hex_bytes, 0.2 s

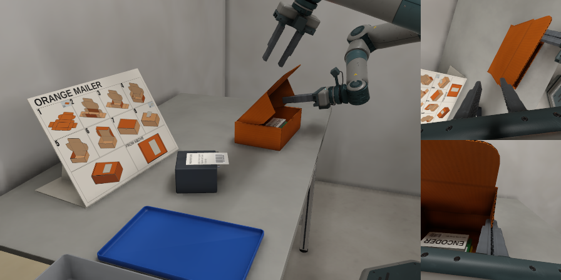R 286 401 1416, -85 22 47, 49 3 87, 2. L 200 215 1227, -40 89 20, 91 37 17, 46. Base. Camera 1292, 0 37 93, 100 1 0

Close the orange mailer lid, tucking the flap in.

800800800800800800FFF91084E82C7A67D69AC9DE800800800
